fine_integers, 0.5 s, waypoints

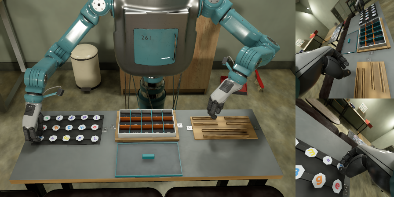R 545 -460 20, 2 0 -100, 97 -24 2, 10, tips 16 36 123, 23 60 125, 6 61 125. L 528 203 118, 0 0 -100, -64 77 0, 12, tips 13 -33 124, 21 -61 125, 4 -61 125. Base. Camera 1209 -75 784, -75 3 -66, 3 100 1
54525,-46002,2048,24659,19244,230,988,1551,3590,12339,2291,6040,12466,632,6115,12475,52829,20250,11817,10744,-29504,67,1250,1299,-3334,12420,2094,-6099,12517,407,-6067,12514,0,0,0

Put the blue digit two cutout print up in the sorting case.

54595,-45911,3229,24627,19305,216,0,1657,4799,11908,2231,5622,12327,609,5510,12266,52855,20233,11813,10744,-29503,62,1281,1313,-3342,12392,2104,-6148,12520,432,-6076,12560,-8,9,2
